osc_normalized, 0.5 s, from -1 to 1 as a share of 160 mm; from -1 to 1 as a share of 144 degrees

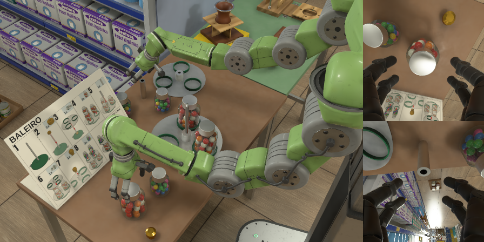R 757 -322 131, 46 -20 -87, 39 92 0, 66, tips 18 -41 147, 18 41 147, -18 41 147, -18 -41 147. L 573 208 154, -1 0 -100, 5 100 0, 87, tips 19 51 146, 18 -52 146, -18 -52 147, -18 52 147. Base. Camera 206 823 1197, 21 -65 -73, -95 -31 0

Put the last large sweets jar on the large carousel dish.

[-0.002, 0.002, 0.035, 0.000, 0.000, 0.000, -0.06, 0.000, 0.000, 0.000, 0.000, 0.000, 0.000, 0.000, 0.000, 0.000, 0.000, 0.000, 0.000, -0.001, -0.004, -0.052, 0.001, -0.001, 0.000, -0.15, 0.000, -0.078, 0.000, 0.000, 0.058, 0.000, 0.000, 0.058, 0.000, 0.000, -0.053, 0.001, 0.000, 0.000, 0.000]
